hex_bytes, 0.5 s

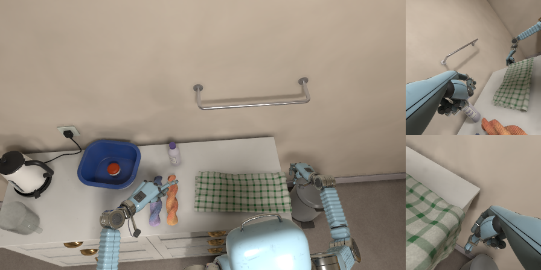R 436 1445 607, -18 96 -23, -15 20 97, 17, tips 17 60 128, 16 117 127, 7 70 81, -9 63 72, -20 60 62. L -198 1189 431, 17 97 19, -63 26 -73, 0, tips 34 -119 86, 32 -167 127, 6 -63 69, -9 -58 63, -21 -58 57. Camera 2232, -2 86 52, 100 2 0

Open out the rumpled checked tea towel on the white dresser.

7416FE6D97B5727564DA7800800800800800800800800800800800800800800800800800800800800800FFF800800800800800800800800800800800800800800800
